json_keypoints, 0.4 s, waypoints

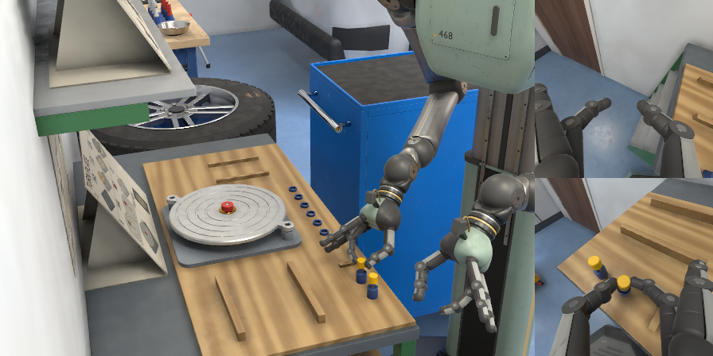R 397 -38 67, 77 22 -60, 28 -96 1, 14, tips 0 -17 144, 23 93 138, 0 15 146, -23 96 134. L 527 245 177, 81 2 -59, 3 -100 0, 37, tips 0 28 145, 23 -102 130, 0 -26 147, -23 -102 130. Base. Camera 1357 813 916, -57 -69 -45, -76 65 -4
{"right": {"points": [304.7, -64.2, 139.4, 392.0, -21.8, 66.9, 401.5, -54.8, 67.2], "thumb": [0.0, -16.7, 144.1], "index": [23.0, 92.5, 137.6], "middle": [0.0, 15.3, 145.6], "ring": [-23.0, 96.4, 134.5]}, "left": {"points": [430.2, 242.4, 248.4, 527.5, 216.4, 177.3, 526.1, 273.1, 177.2], "thumb": [0.0, 28.3, 145.0], "index": [23.0, -101.9, 129.9], "middle": [0.0, -26.1, 146.5], "ring": [-23.0, -101.8, 129.9]}, "base": [0.0, 0.0, 0.000]}

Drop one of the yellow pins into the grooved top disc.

{"right": {"points": [306.7, -70.7, 175.7, 396.4, -35.9, 103.2, 401.8, -55.3, 103.3], "thumb": [0.0, -4.4, 139.5], "index": [23.0, 87.5, 140.9], "middle": [0.0, -2.6, 138.7], "ring": [-23.0, 89.4, 139.4]}, "left": {"points": [413.0, 214.0, 240.4, 507.1, 177.8, 169.2, 511.3, 235.9, 169.0], "thumb": [0.0, 28.4, 145.5], "index": [23.0, -102.9, 128.9], "middle": [0.0, -26.7, 146.7], "ring": [-23.0, -103.2, 128.4]}, "base": [0.0, 0.1, 0.000]}
